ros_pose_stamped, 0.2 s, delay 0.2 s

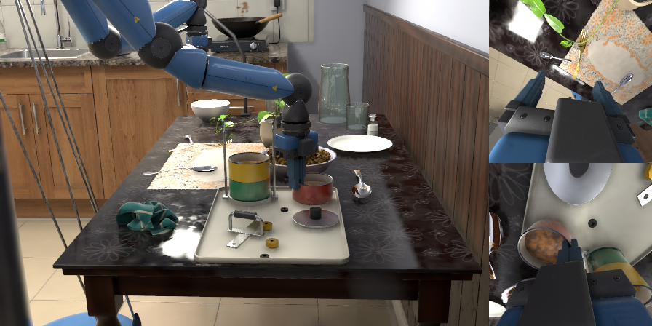R 582 -283 55, 0 0 -100, -97 -23 0, 5. L 515 343 234, 0 0 -100, 0 -100 0, 94. Base. Camera 45 -1526 525, 30 91 -29, 95 -32 -3
right_pose: {position: {x: 0.5825, y: -0.2829, z: 0.0546}, orientation: {x: 0.783, y: -0.622, z: 0.001, w: 0.000}}
right_gripper: {position: 0.0049}
left_pose: {position: {x: 0.5150, y: 0.3433, z: 0.2335}, orientation: {x: -1.000, y: 0.000, z: 0.000, w: 0.000}}
left_gripper: {position: 0.0940}
base: {forward: 0.0000, left: 0.0000, turn_left: 0.000}

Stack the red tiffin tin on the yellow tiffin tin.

right_pose: {position: {x: 0.5807, y: -0.2853, z: 0.0692}, orientation: {x: 0.785, y: -0.619, z: 0.001, w: 0.000}}
right_gripper: {position: 0.0000}
left_pose: {position: {x: 0.5148, y: 0.3433, z: 0.2336}, orientation: {x: -1.000, y: 0.000, z: 0.000, w: 0.000}}
base: {forward: 0.0001, left: 0.0000, turn_left: 0.000}
